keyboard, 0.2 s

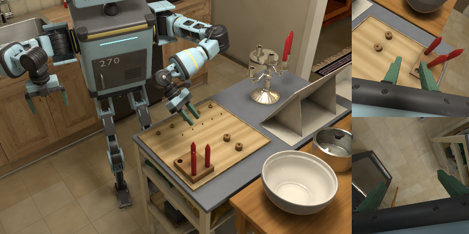R -514 787 1058, 0 100 0, 93 0 37, 110. L 38 893 1085, 60 71 -38, -54 1 -84, 38. Base. Camera 1077, -2 63 78, 100 4 0

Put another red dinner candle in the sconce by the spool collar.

L> a25 f18 s34 e1
